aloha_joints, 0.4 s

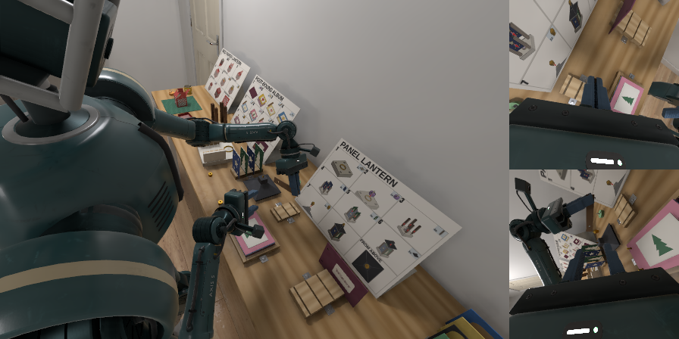R joints 7 13 -61 124 -20 -56 -74, 361 93 181, 74 56 -38, -11 -45 -89, 38. L joints 45 29 -40 83 -106 84 -33, 525 118 144, 4 -53 -85, -92 -36 18, 2. Torso joints 472. Base. Camera 164 -336 714, 31 69 -66, 93 -35 7
[0.784, 0.508, -0.706, 1.447, -1.855, 1.466, -0.576, 0.02, 0.123, 0.219, -1.070, 2.171, -0.353, -0.982, -1.300, 0.34, 0.472, 0.000, 0.000, 0.000]

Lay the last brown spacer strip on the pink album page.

[0.622, 0.595, -0.564, 1.637, -1.783, 1.434, -0.316, 0.00, 0.221, 0.076, -1.196, 2.074, -0.487, -1.200, -1.206, 0.34, 0.472, 0.000, 0.000, 0.000]
